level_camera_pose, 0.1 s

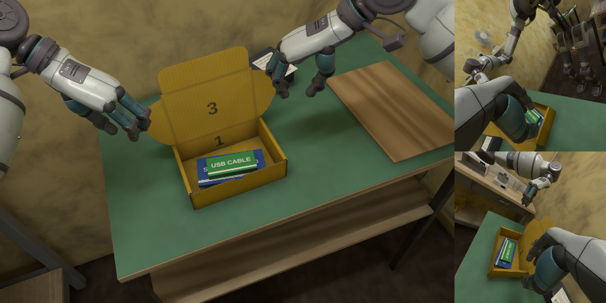R 97 483 557, -7 99 10, -99 -8 11, 33, tips 22 31 153, 30 84 155, 6 84 154. L -252 466 460, 13 98 12, -94 9 32, 34, tips 22 -32 153, 30 -85 154, 6 -88 154. Base. Camera 710, -8 77 64, 99 10 0
R524621389493599510401492511033t500500500i500500500m500500500 L437616365513598512406509532034t500500500i500500500m500500500 B500500500

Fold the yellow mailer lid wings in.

R529618392490599509402492485033m500501500 L437616369513598513409507541034t500496499i500502499m500501500
